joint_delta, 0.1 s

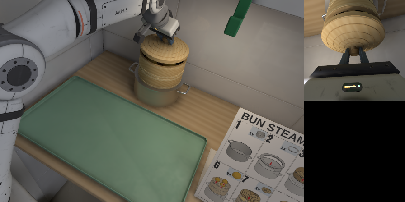R joints 1 21 72 1 48 -1, 750 -12 1060, 62 0 -78, 1 100 0, 29. Torso joints 289. Camera 145 -322 1432, 62 33 -72, 58 -80 13

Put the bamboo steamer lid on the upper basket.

R502497528507474496491
